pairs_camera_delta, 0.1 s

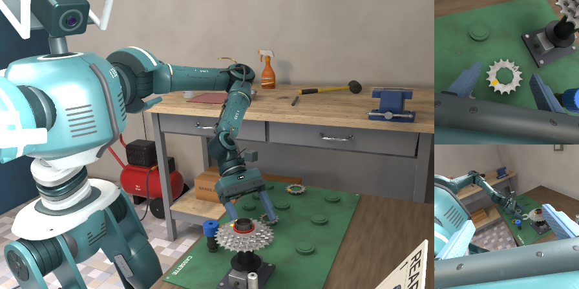R -285 -27 578, 74 -9 67, 67 26 -70, 110. L 90 182 927, 37 85 -36, -89 22 -39, 79. Base. Camera 536, -7 -94 -33

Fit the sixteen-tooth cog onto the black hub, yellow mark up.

R: position x=+0 y=+0 z=+0 | L: position x=+2 y=+6 z=-1 | base forward=+0 left=+0 turn_left=+0.0
